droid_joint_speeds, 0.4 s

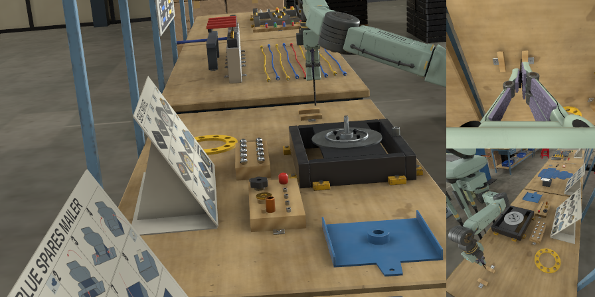R joints 21 107 88 67 75 99 93, 572 -508 143, 0 1 -100, 4 100 1, 4. Torso joints 618. Base. Camera 797 1758 614, 4 -96 -29, -100 -1 -9

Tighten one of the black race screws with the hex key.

[-0.15, 0.04, -0.02, 0.20, -0.04, -0.04, -0.43, 1.00, 0.000, 0.000, 0.000, 0.000]
